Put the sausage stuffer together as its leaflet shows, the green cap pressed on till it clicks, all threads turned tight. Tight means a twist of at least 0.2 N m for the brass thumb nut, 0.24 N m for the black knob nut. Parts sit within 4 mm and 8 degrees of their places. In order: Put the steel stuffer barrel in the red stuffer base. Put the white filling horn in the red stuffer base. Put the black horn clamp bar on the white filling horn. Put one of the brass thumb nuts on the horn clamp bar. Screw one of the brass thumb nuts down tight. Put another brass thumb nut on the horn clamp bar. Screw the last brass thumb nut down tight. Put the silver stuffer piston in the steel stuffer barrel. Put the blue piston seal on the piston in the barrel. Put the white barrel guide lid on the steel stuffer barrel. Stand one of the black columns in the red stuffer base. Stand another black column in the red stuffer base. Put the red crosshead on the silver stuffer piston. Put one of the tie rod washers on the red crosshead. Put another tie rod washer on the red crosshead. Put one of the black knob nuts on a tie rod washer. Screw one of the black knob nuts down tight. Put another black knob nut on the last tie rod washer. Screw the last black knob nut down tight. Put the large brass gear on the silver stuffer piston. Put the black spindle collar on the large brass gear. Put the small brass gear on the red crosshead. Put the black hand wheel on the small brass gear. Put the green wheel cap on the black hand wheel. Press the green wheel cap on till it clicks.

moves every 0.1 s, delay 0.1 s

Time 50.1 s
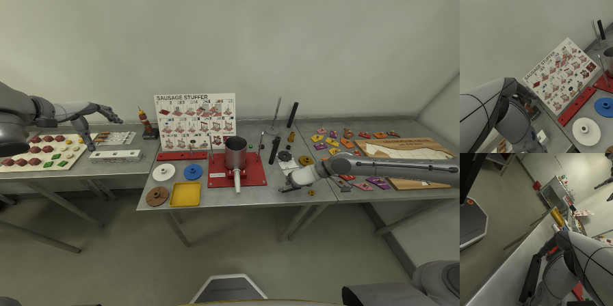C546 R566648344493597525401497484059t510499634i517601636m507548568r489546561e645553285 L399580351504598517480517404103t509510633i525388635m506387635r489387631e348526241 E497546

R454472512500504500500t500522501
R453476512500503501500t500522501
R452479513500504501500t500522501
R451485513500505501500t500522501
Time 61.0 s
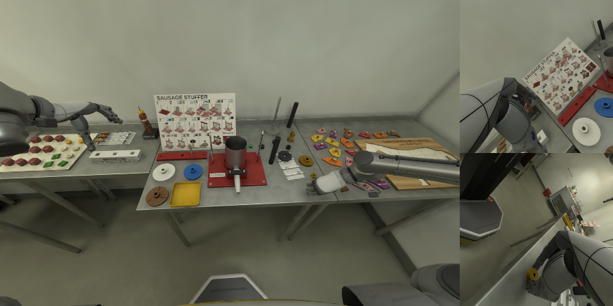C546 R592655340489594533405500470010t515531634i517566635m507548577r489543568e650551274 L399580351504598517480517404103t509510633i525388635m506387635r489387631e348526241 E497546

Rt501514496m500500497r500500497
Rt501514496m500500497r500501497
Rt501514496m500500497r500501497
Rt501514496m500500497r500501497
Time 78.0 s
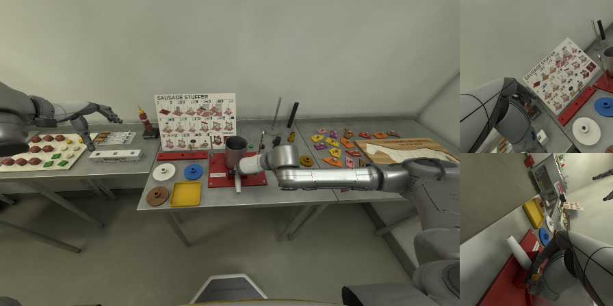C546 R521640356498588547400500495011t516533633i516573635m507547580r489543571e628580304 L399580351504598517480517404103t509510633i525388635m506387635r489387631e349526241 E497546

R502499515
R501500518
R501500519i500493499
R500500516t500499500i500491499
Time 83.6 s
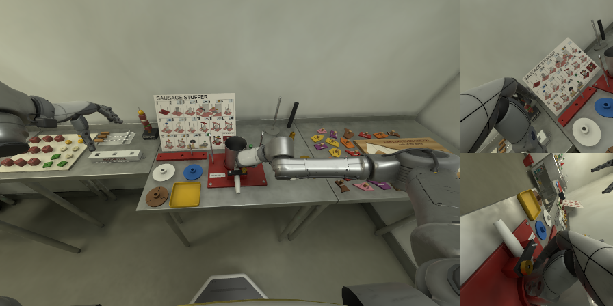C546 R514640365498588547400500495015t515528634i516572635m507547580r489543571e619580311 L399580351504598517480517404103t509510633i525388635m506387635r489387631e348526240 E497546

R500499484i500501500
R502500481t501505499
R501501480t502509499
R500501480t502512498
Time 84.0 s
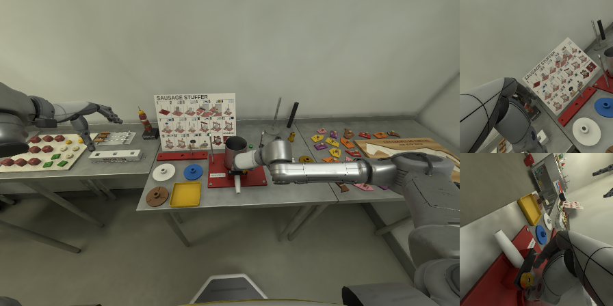C546 R514640359498588547400500495025t513519635i517573636m507547580r489543571e621582308 L399580351504598517480517404103t509510633i525388635m506387635r489387631e348526240 E497546

R499500488t502513498
Rt502510498
hold
hold
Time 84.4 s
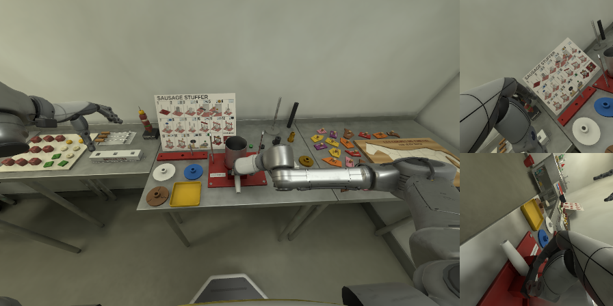C546 R514640355498588547400500496015t515529634i517573636m507547580r489543571e622583308 L399580351504598517480517404103t509510633i525388635m506387635r489387631e349526241 E497546

R504500498
R508500496t501504500
R510500497t500499501
R509500499t499495501
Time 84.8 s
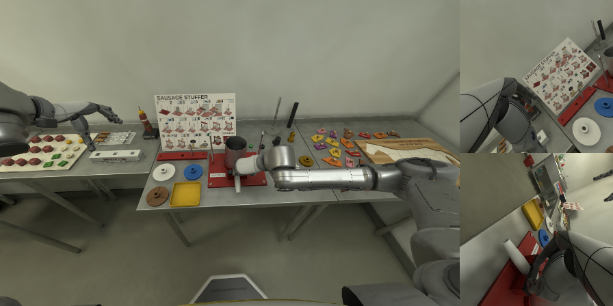C546 R516640354498588547400500496010t516534633i517573636m507547580r489543571e624583306 L399580351504598517480517404103t509510633i525388635m506387635r489387631e349526240 E497546

R506501502
R503502504
R501502504t500498500
R500500503
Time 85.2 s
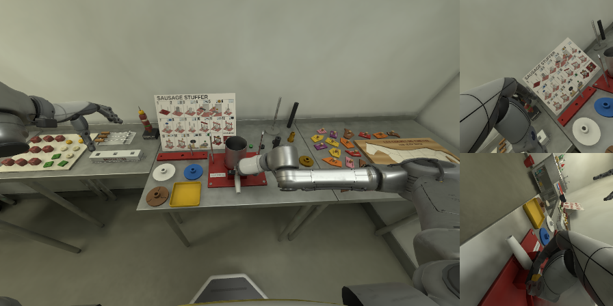C546 R518641356498588547400500495015t515529634i517573636m507547580r489543571e625582306 L399580351504598517480517404103t509510633i525388635m506387635r489387631e348526241 E497546

R500499501
hold
hold
R508499499
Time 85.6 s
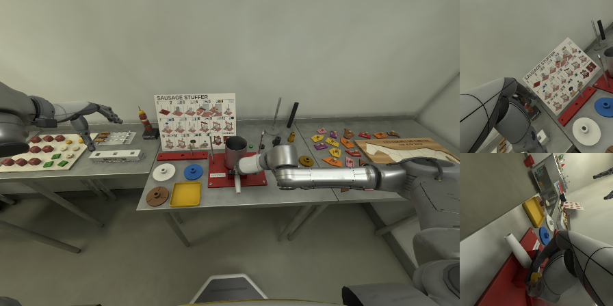C546 R518641357498588547400500495016t515528634i517573636m507547580r489543571e624582306 L399580351504598517480517404103t509510633i525388635m506387635r489387631e349526241 E497546

R514499500
R515499500
R512500500
R508500501500500500500
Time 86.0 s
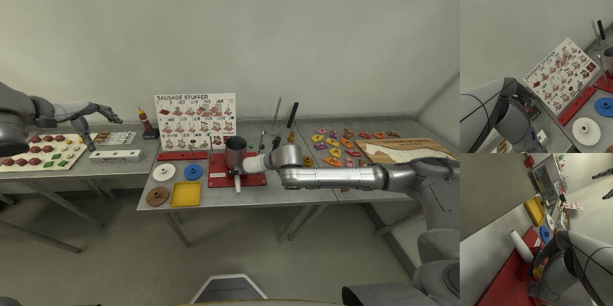C546 R522640357497588547400500495019t515528634i516579636m507548580r489543571e628579303 L399580351504598517480517404103t509510633i525388635m506387635r489387631e349526241 E497546

Ri500493499
R504500503i500491498
R503500504i500489498
R503500506i500488498
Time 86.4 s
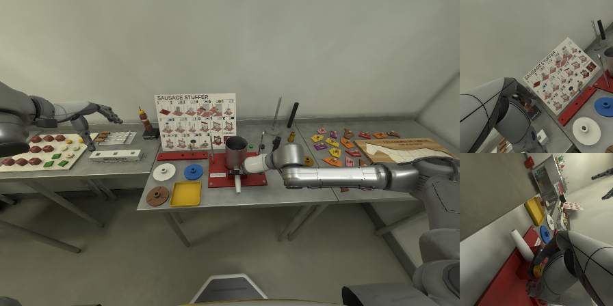C546 R523640357497588547400500494020t515528634i516580636m507548580r489543571e628578304 L399580351504598517480517404103t509510633i525388635m506387635r489387631e349526241 E497546

R504500508i500487498
R504500510i500486498
R505500511i500485497
R505500510i500484497
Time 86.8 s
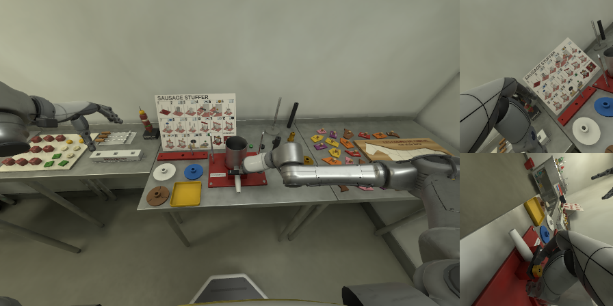C546 R522640359496589546400499493019t515528634i517579636m507547580r489543571e628578306 L399580352504598517480518404103t509510633i525388635m506387635r489387631e349526242 E497546

Ri499483497
Ri499482497
Ri499481496
R507500509i500480496
R507500511i500479495
R507500512
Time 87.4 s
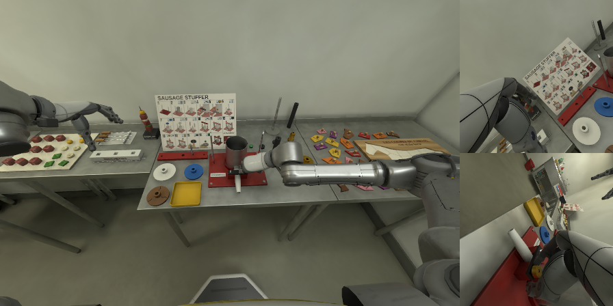C546 R522640359496589546400499493019t515528634i517578636m507547580r489543571e628577306 L400580352504598517480518404103t509510633i525388635m506387635r489387631e349527242 E497546

R507500514i500478495
R508500514i500477494
R509501513i501476494
Ri501474494
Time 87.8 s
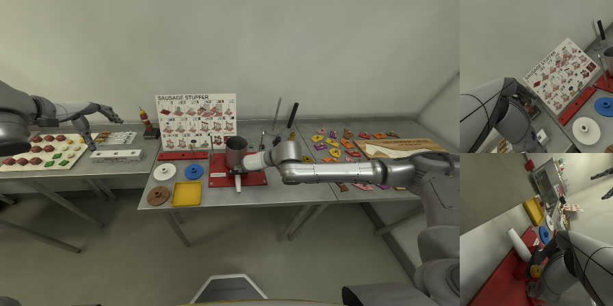C546 R522640361496589546400499492019t515528634i516579636m507547580r489543571e628577307 L400580352504598517480518404103t509510633i525388635m506387635r489387631e349527243 E497546

Ri502473493
Ri502472493
R510500511i503471492
R510501510i504469492
